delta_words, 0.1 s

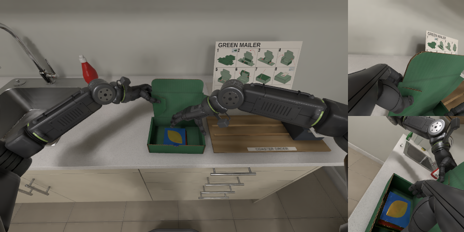R 52 427 317, -7 99 -8, -96 -5 27, 81, tips 13 -21 98, 18 98 99, 3 99 100, -11 98 98, -24 95 80. L -58 374 423, 82 55 -15, -13 -8 -99, 5, tips 12 -31 103, 17 -49 105, 5 -49 104, -10 -48 101, -23 -47 92. Base. Head 0 48. Camera 1449, 0 74 67, 100 0 0

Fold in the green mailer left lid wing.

R right 50 up 8 near 3 tipnear 5 cw 9 tipleft 2t500505503i500489507m500488506r500487504l500490507 L down 3 near 4 tipaway 0 open 2t499501500i500498500m501499500r500497500l500497500 B500500500
